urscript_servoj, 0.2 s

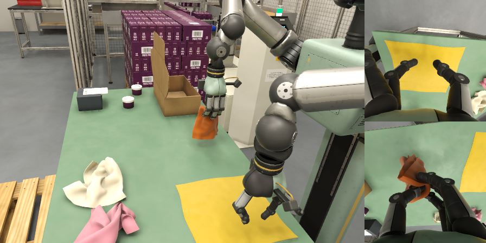R joints 129 24 -115 109 -71 30 84, 486 -102 154, 1 0 -100, 2 100 0, 1, tips 0 -8 143, 23 -6 142, 0 10 147, -23 -7 142. L joints 132 43 -136 104 -69 25 -38, 527 313 95, -1 0 -100, 100 -1 -1, 32, tips 0 26 145, 23 -103 129, 0 -24 146, -23 -102 129. Torso joints 654. Base. Camera 836 689 587, -26 -84 -48, -96 27 4
servoj([2.2529, 0.4240, -1.9998, 1.9094, -1.2402, 0.5273, 1.4647]) # right
rq_move(254) # right
set_thumb([0.000, -0.008, 0.143]) # right
set_index([0.023, -0.006, 0.142]) # right
set_middle([0.000, 0.010, 0.147]) # right
set_ring([-0.023, -0.007, 0.142]) # right
servoj([2.3003, 0.7561, -2.3752, 1.8119, -1.2032, 0.4342, -0.6553]) # left
rq_move(190) # left
set_thumb([0.000, 0.026, 0.145]) # left
set_index([0.023, -0.103, 0.129]) # left
set_middle([0.000, -0.024, 0.146]) # left
set_ring([-0.023, -0.102, 0.129]) # left
set_torso([0.654])
set_base([0.000, 0.000, 0.0000])

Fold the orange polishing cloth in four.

servoj([2.2640, 0.4251, -1.9946, 1.9039, -1.2522, 0.5428, 1.4574]) # right
rq_move(255) # right
set_thumb([0.000, 0.013, 0.130]) # right
set_index([0.023, -0.010, 0.139]) # right
set_middle([0.000, -0.008, 0.139]) # right
set_ring([-0.023, -0.012, 0.139]) # right
rq_move(191) # left
set_index([0.023, -0.102, 0.129]) # left
set_base([0.000, 0.000, -0.0002])
